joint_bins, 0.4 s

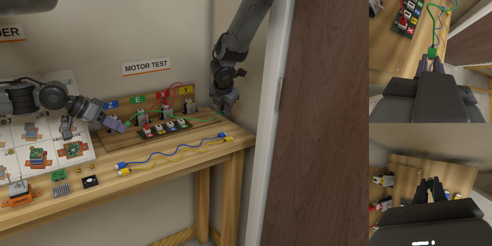R joints 69 65 -117 91 -17 -23 -40, 500 -445 81, 49 -5 -87, -49 -84 -22, 19. L joints -16 12 -47 107 -13 -37 21, 265 -129 106, 34 -70 -63, -69 -64 34, 19. Torso joints 747. Base. Camera -428 -457 479, 88 16 -44, 16 -99 -2

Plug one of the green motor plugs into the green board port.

141 102 142 103 60 181 157 0 119 134 135 125 127 166 135 0 128 128 128 128
